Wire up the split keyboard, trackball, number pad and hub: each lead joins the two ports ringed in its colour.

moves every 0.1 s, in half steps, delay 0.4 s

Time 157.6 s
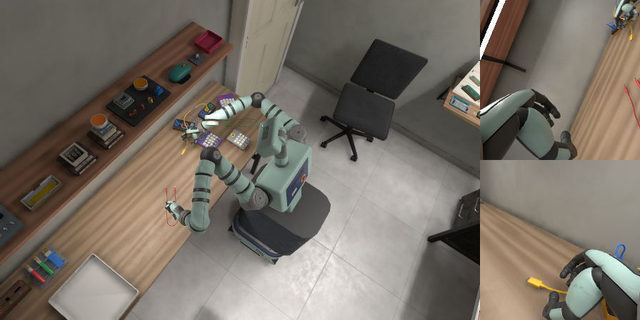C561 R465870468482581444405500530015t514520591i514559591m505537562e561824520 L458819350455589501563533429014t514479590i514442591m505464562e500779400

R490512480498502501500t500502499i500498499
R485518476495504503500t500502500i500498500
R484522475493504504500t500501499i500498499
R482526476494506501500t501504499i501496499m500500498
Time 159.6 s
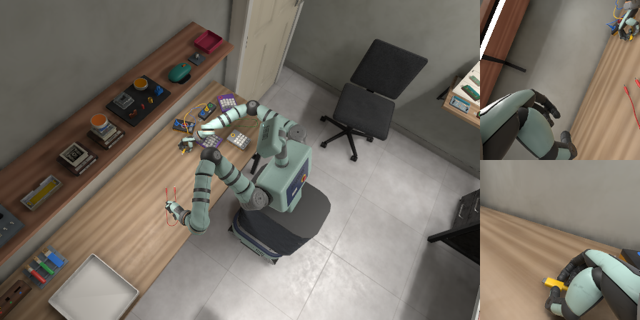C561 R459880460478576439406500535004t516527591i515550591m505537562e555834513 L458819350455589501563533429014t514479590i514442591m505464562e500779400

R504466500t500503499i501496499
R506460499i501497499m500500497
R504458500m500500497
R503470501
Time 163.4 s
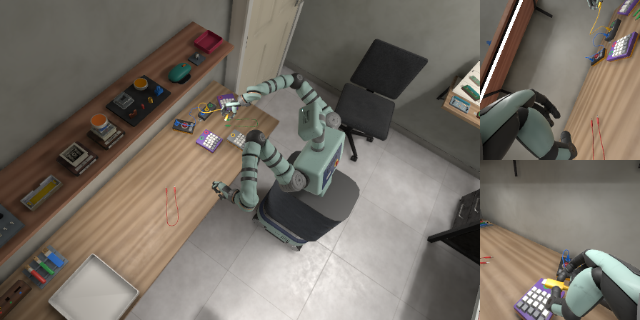C561 R519829490477576439406500534003t515527590i515549591m505537553e615805545 L510819377455589501563533429014t514479590i514442591m505464562e551779427

hold
hold
hold
hold
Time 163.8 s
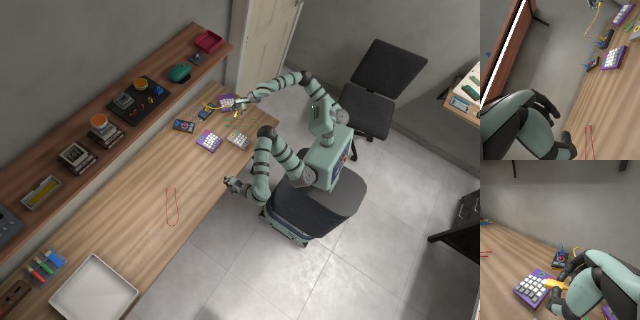C561 R530829496477576439406500534003t515527590i515549591m505537553e626805550 L520819383455589501563533429014t514479590i514442591m505464562e561779432

hold
hold
hold
hold
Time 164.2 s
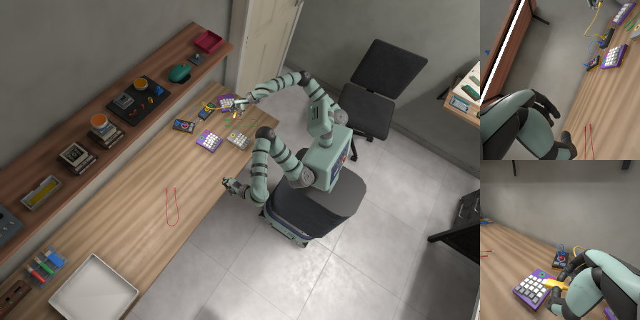C561 R528830495478576439406500534003t515527590i515549591m505537553e626805551 L519820382455589501563533429014t514479590i514442591m505464562e561779432

R504500500507496503500t501506497i501494497
R505504497515492505500t501508497i501493497m500500499
R504508495522490510500
R503510493528486511500i501492496
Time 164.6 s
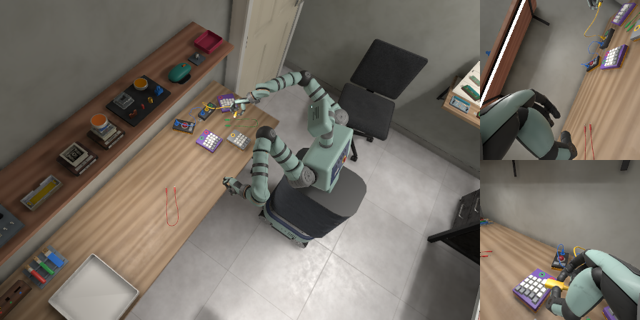C561 R529830495478576439406500534003t515527590i515549591m505537553e626805551 L519819382455589501563533429014t514479590i514442591m505464562e561779432

R503508493531484511500
R503506493531484511500
R505504492531484511500
R506504494531482509500
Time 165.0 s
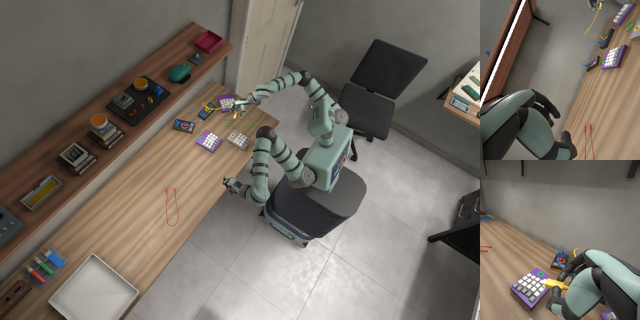C561 R529831495477581446405493529003t515528590i515549592m505537553e625804550 L519819382455589501563533429014t514479590i514442591m505464562e561779432

R504504495531482509500
R503506493530482510500
R503504493531482511500
R504504495531482511500
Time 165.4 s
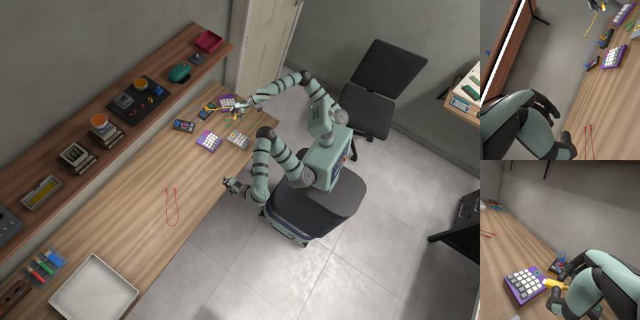C561 R529834494476590463403479514003t515528590i515549592m505537552e625801548 L519819382455589501563533429014t514479590i514442591m505464562e561779432

R506504494530482510500
R506506494530482510500
R504506495530480510500
R504508495529480508500
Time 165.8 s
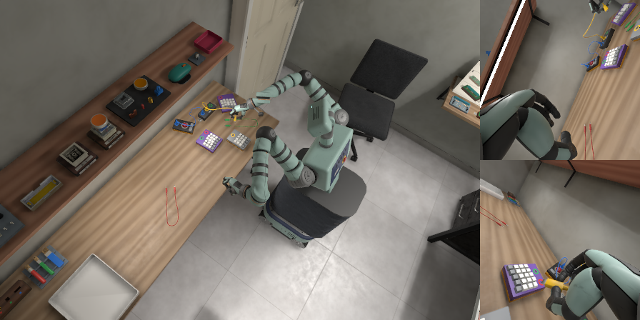C561 R529836493473594482404471494003t515528590i515549592m505537552e624799546 L519819382455589501563533429014t514479590i514442591m505464562e561779432

R506508494529480508500
R506510494530480510500
R504512495528480511500
R505514497528480511500
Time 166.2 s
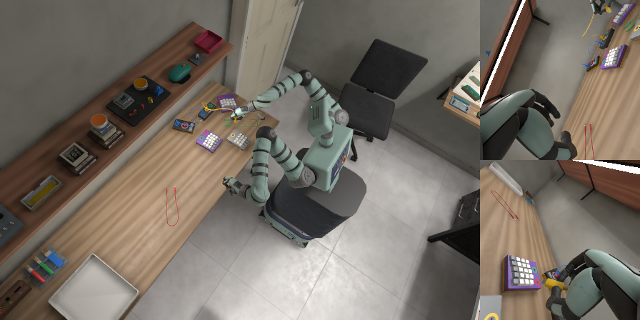C561 R529838493467594499409468473003t515528590i515549592m505537552e624797544 L519819382455589501563533429014t514479590i514442591m505464562e561779432

R505516497529480508500
R505518497529480508500
R506520494530480510500e497490488
R506524494530478510500e496480479
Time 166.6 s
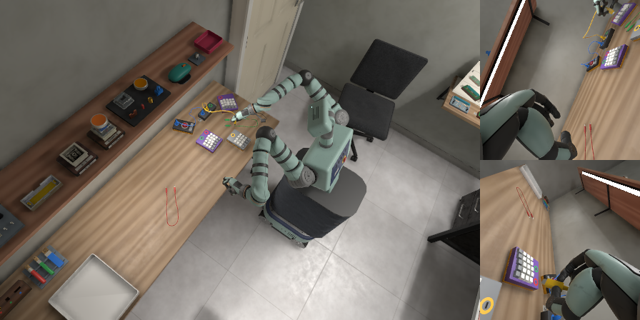C561 R529840492459590514417470453003t515528590i515549592m505537552e623796543 L519819382455589501563533429014t514479590i514442591m505464562e561779432

R505530497527478509500e493488481
R506538499527480509500e489506490
R506550499527480509500e484528501
R504556500523482507500
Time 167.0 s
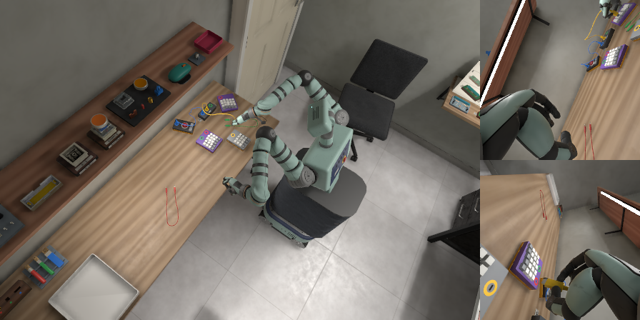C561 R529845491450582526428477435003t515528590i515549592m505537552e623794541 L519819382455589501563533429014t514479590i514442591m505464562e561779432

R503548498515488505500
R503536498
R504516500
R504502500
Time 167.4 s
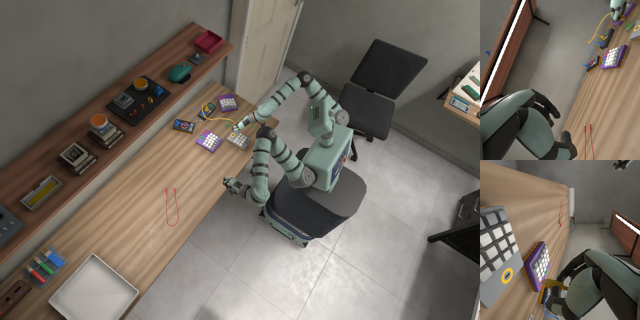C561 R529854491439572534441488420003t515528590i515549592m505537552e621795539 L519819382455589501563533429014t514479590i514442591m505464562e561779432

hold
hold
hold
R502508499503502501500
